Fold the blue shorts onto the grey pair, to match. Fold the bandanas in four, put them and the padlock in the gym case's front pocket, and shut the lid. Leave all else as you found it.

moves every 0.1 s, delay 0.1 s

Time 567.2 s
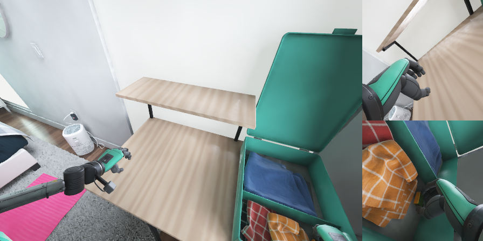C539 R620659272528594483533508594034t515525624i521574626m504573624r487569622l473571610e625541217 L432633342504593537464536414040t515481624i521426625m504425625r487426622l472423609e372557247 E506537

R500503500t501500500i500501500m501501500r500501500l500501500
R501504500t501500500i500502500m501502501r500502500l500502500
R501505499i500501500m500502501r500501500l500501500
Rt500501499i500501500m500503501r500502500l500502500
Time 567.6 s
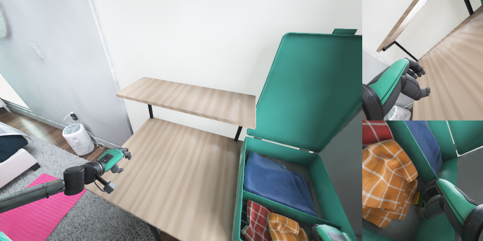C539 R620660272528594483533507594038t516522624i521576626m505574624r487570622l473572610e625542217 L432633342504593537464536414040t515481624i521426625m504425625r487426622l472423609e373557247 E506537

Rt499495499i500505500m500505500r500506500l500507500
Rt499492500m500507500r500509500l500508500
Ri500506500m500504500
Rt500497501i500505500m499500501
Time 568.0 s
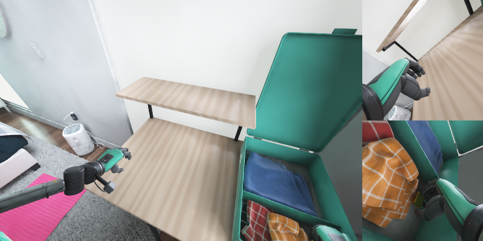C539 R620660271528594483533507594048t515516624i521579625m505581625r487577622l473579610e625542218 L432633342504593537464536414040t515481624i521426625m504425625r487426622l472423609e372557247 E506537

Rt500498500i500506499m499499500r500503500l500503500
Ri501505500
Rt500499500
hold
